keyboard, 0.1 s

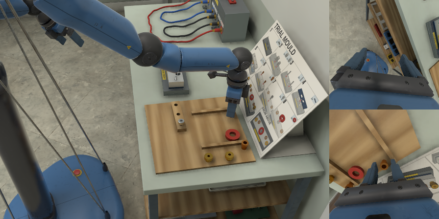R 242 928 964, 0 100 0, 28 0 96, 38. L -377 844 1274, 42 87 26, 83 -24 -51, 94. Base. Camera 968, 0 69 72, 100 0 0

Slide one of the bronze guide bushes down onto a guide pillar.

R> x38
